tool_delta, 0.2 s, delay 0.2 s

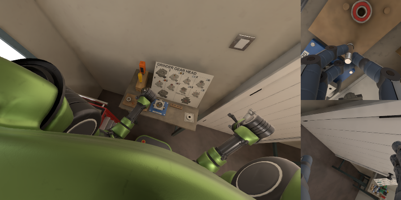R 544 676 171, 59 64 48, 50 -77 41, 126, tips 0 -75 146, 12 74 147, -12 74 147. L -32 861 383, 0 100 0, -34 0 94, 0, tips 0 7 144, 12 -12 148, -12 2 142. Base. Head 20 66. Camera 918, 0 91 41, 100 0 0

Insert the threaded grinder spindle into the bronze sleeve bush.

R500500500500500500500i500500500m500500500 L500501488500500500500t500479488i500526487m500510495 B500500500
